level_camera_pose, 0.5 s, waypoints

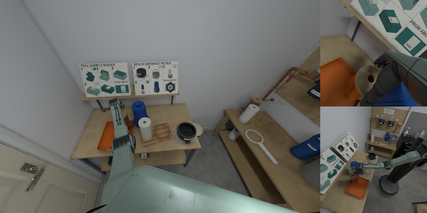R -373 755 651, 0 100 0, -29 0 96, 115, tips 20 -14 147, 28 126 149, 5 126 150, -17 126 145. Base. Head -75 46. Camera 1020, 0 72 70, 100 0 0
R407689413500600500471500596115t500500500i500500500m500500500r500500500 B500500500 E500500

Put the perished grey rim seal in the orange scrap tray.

R407685413500600500471500596115t500500501r501500500 E501500
